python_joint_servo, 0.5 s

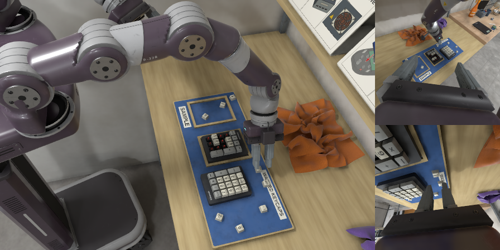R joints 15 78 -6 69 141 -49 -56, 523 -422 916, -16 -45 -88, 94 -34 0, 24. L joints -32 5 28 127 141 41 15, 368 -109 1161, 41 -74 -53, -87 -49 1, 94. Torso joints 828. Base. Camera 126 -725 1678, 29 54 -79, 88 -47 0
right.servo_j([0.258, 1.361, -0.107, 1.202, 2.458, -0.860, -0.981])
right.gripper.move(0.024)
left.servo_j([-0.553, 0.079, 0.493, 2.223, 2.464, 0.720, 0.262])
left.gripper.move(0.094)
torso.move(0.828)
base.move(0.000, 0.000, 0.000)

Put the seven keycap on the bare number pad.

right.servo_j([0.257, 1.419, -0.103, 1.150, 2.450, -0.851, -0.970])
left.servo_j([-0.553, 0.081, 0.493, 2.221, 2.464, 0.719, 0.263])
